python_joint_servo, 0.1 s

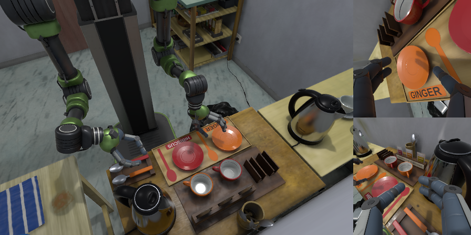R joints 1 -4 118 71 -100 41, 504 -36 199, 60 64 -47, 73 -68 0, 26, tips 0 -22 146, 12 21 146, -12 21 146. L joints 6 -19 128 5 -96 47, 433 301 83, 57 45 -68, -33 -64 -70, 82, tips 0 51 146, 12 -49 147, -12 -49 147. Torso joints 576. Base. Camera 871 -9 865, -58 18 -80, 33 94 -3
right.servo_j([0.023, -0.071, 2.055, 1.244, -1.741, 0.710])
right.gripper.move(0.026)
right.move_thumb(0.000, -0.022, 0.146)
right.move_index(0.012, 0.021, 0.146)
right.move_middle(-0.012, 0.021, 0.146)
left.servo_j([0.097, -0.338, 2.234, 0.086, -1.669, 0.812])
left.gripper.move(0.082)
left.move_thumb(0.000, 0.051, 0.146)
left.move_index(0.012, -0.049, 0.147)
left.move_middle(-0.012, -0.049, 0.147)
torso.move(0.576)
base.move(0.000, 0.000, 0.000)

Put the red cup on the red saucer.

right.move_thumb(0.000, -0.022, 0.145)
left.servo_j([0.098, -0.248, 2.180, 0.193, -1.568, 1.055])
left.gripper.move(0.118)
left.move_thumb(0.000, 0.068, 0.145)
left.move_index(0.012, -0.068, 0.146)
left.move_middle(-0.012, -0.068, 0.146)
